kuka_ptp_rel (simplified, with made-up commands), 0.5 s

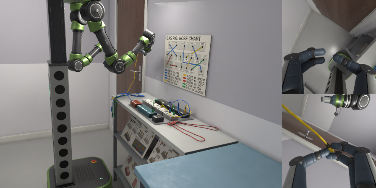R joints -11 21 113 35 -102 -81, 541 72 1249, -5 97 -23, -51 17 84, 0, tips 0 -7 128, 12 12 132, -12 -1 127. L joints 25 -15 141 27 -109 101, 357 337 1060, 10 33 -94, 49 -84 -24, 17, tips 0 17 129, 12 -16 131, -12 -16 131. Torso joints 744. Base. Camera -223 -1627 1334, 41 88 -24, 91 -41 3

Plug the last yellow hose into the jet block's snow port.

R: PTP_REL {A1 0.53, A2 2.95, A3 -5.02, A4 0.07, A5 1.42, A6 -1.50}
R: SET_thumb({thumb_x 0.0, thumb_y -0.1, thumb_z 1.2})
L: PTP_REL {A1 -0.11, A2 0.14, A3 -0.17, A4 -0.06, A5 0.01, A6 0.08}
L: GRIP(16.7)
SET_base({forward -22.3, left 0.0, turn_left 0.00})
